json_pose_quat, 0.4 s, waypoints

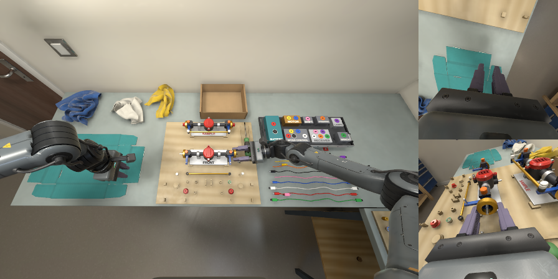R 455 -128 61, 0 94 -33, 100 0 0, 41. L 349 331 171, 0 0 -100, -100 1 0, 21. Base. Head 0 66. Camera 219 0 768, 41 0 -91, 0 -100 0
{"right": {"position": [0.455, -0.128, 0.061], "rotation": [0.409, -0.579, -0.575, -0.409], "gripper": 0.041}, "left": {"position": [0.349, 0.331, 0.171], "rotation": [0.002, -0.705, 0.709, -0.001], "gripper": 0.021}, "base": [0.000, 0.000, 0.000], "head": [-0.002, 1.152]}

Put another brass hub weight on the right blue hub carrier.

{"right": {"position": [0.455, -0.130, 0.062], "rotation": [0.410, -0.577, -0.575, -0.410], "gripper": 0.031}, "left": {"position": [0.349, 0.332, 0.171]}}
